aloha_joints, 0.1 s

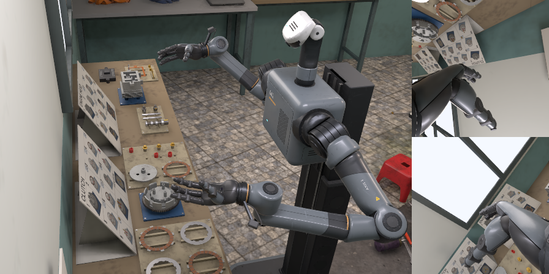R joints -25 32 58 120 -80 56 -128, 404 -449 403, 68 73 -6, 72 -69 -10, 96, tips 17 -13 122, 29 106 123, 6 107 125, -18 107 121. L joints -29 56 9 134 -31 -4 -64, 511 312 367, 82 3 58, -48 60 64, 96, tips 17 13 122, 29 -106 123, 6 -107 125, -18 -107 121. Torso joints 708. Base. Camera 731 1221 1154, -23 -80 -55, -97 25 4
[-0.509, 0.973, 0.152, 2.343, -0.541, -0.064, -1.121, 1.00, 0.017, 0.013, 0.122, 0.029, -0.106, 0.123, 0.006, -0.107, 0.125, -0.018, -0.107, 0.121, -0.433, 0.558, 1.008, 2.094, -1.400, 0.986, -2.239, 1.00, 0.017, -0.013, 0.122, 0.029, 0.106, 0.123, 0.006, 0.107, 0.125, -0.018, 0.107, 0.121, 0.708, 0.000, 0.000, 0.000]

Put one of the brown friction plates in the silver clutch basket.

[-0.494, 0.974, 0.128, 2.315, -0.545, -0.094, -0.665, 1.00, 0.017, 0.013, 0.122, 0.029, -0.106, 0.124, 0.006, -0.107, 0.125, -0.018, -0.107, 0.121, -0.433, 0.556, 1.008, 2.094, -1.400, 0.986, -2.241, 1.00, 0.017, -0.013, 0.122, 0.029, 0.106, 0.124, 0.006, 0.107, 0.125, -0.018, 0.107, 0.121, 0.708, 0.000, 0.000, 0.000]
